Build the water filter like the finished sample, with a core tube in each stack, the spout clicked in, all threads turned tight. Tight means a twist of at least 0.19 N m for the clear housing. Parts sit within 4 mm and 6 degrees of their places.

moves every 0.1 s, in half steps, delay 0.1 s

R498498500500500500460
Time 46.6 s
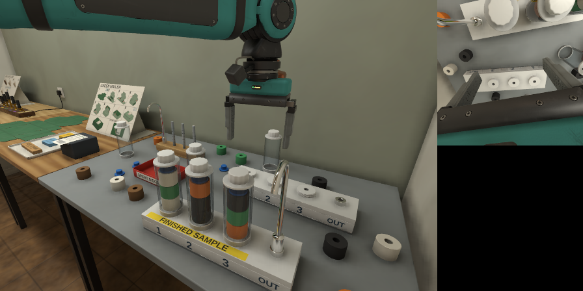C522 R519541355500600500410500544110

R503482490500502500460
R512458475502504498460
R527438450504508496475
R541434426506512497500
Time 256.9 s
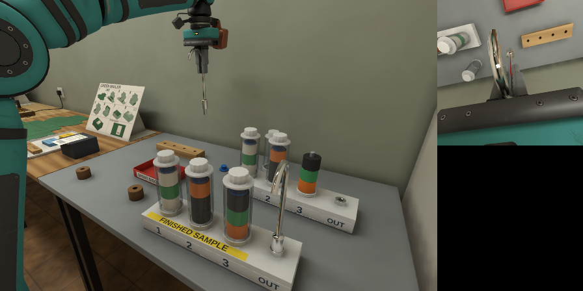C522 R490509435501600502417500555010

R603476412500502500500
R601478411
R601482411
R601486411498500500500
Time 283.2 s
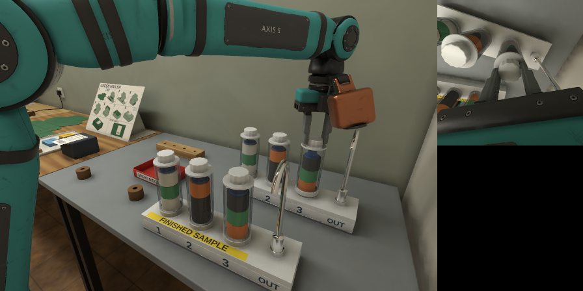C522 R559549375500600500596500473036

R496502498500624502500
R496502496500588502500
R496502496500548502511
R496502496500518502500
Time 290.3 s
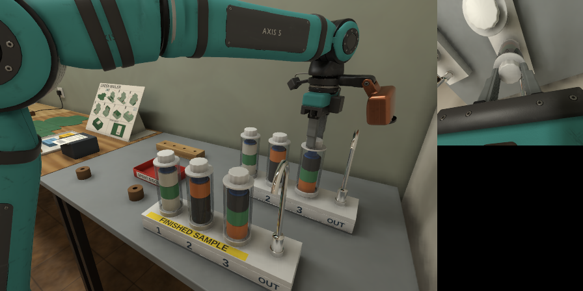C522 R559550375500600500582500557037

R496498498500640500500
R496498496500640500500
R496498496500640500500
R496498496500640500500
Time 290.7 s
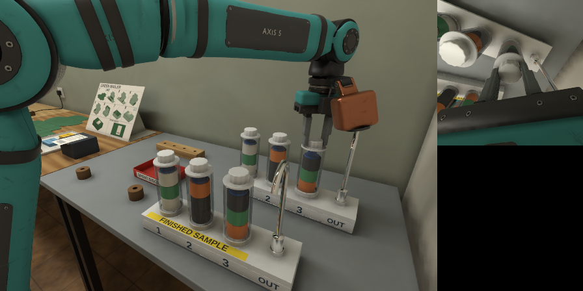C522 R559550375500600500597500477037

R496498498500634500500
R496496498500596500500
R496496498500554500510
R496496498500520500500
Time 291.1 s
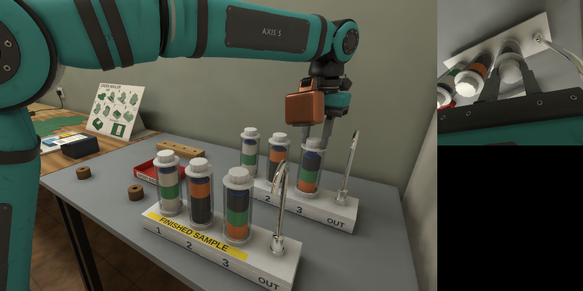C522 R559551375500600500566500425044

R498496498500508500500
hold
hold
hold
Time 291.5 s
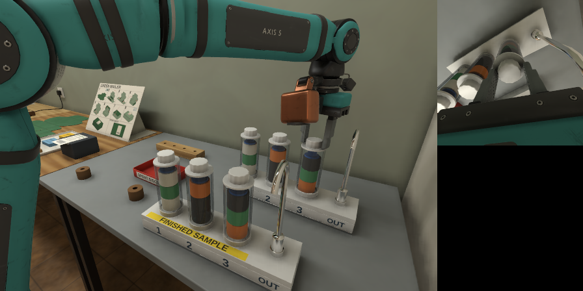C522 R559550375500600500563500423047

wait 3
R496498498500454500500
R496498498500408500500
R496498498500372500500
R498496500500364500500
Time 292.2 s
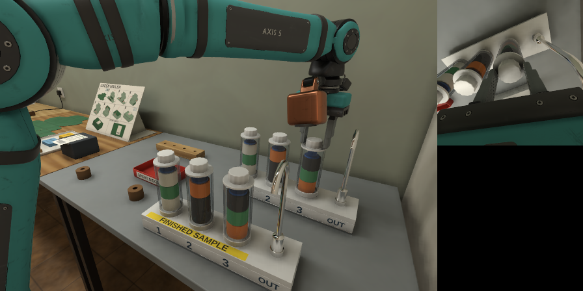C522 R559551375500600500585501447047

R498496500500362498500
R498496500500362498500
R496496500500362498500
R496496500500362498500
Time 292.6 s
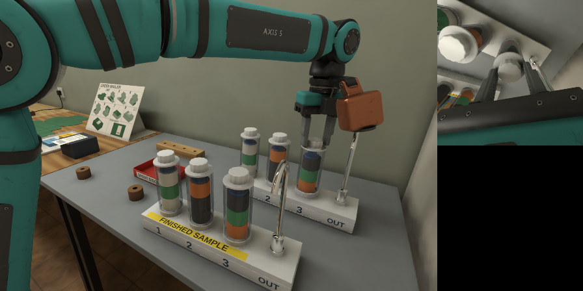C522 R559550375500600500596500526047

R496498500500362498500
R498498498500362500500
R498498498500362500500
R498496498500362500500
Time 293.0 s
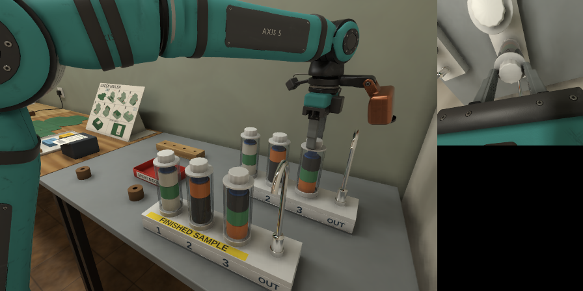C522 R559550375500600500545500589047

R496496500500362498500
R496496500502362498500
R496498500502362500500
R498498498500362500500
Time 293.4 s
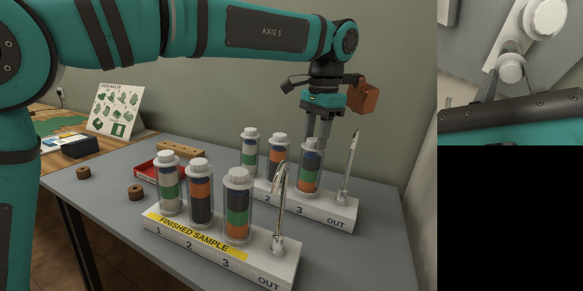C522 R559550375500600500464500593047

R498496498500362500500
R498496500500362500500
R498496500500362500500
R498498500500364500500
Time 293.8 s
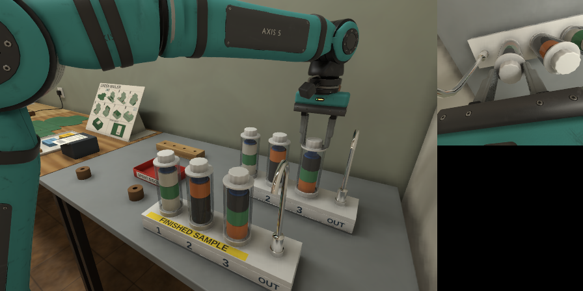C522 R559550375500600500407500536047

R498498498500364500500
R496496498500362500500
R498496498500362500500
R498496500500362500500
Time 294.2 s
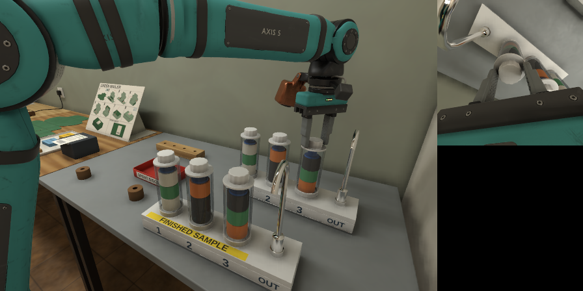C522 R559551375500600500411500455047

R498498500500362502500
R498498500500362502500
R496498500500362500500
R496496500500370500500
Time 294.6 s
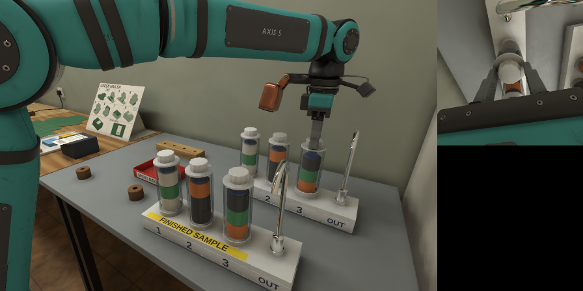C522 R559551375500600500473500404047

R496496500500408498500
R498496500498450500460
R498498498498482500460
R498496498498494500460
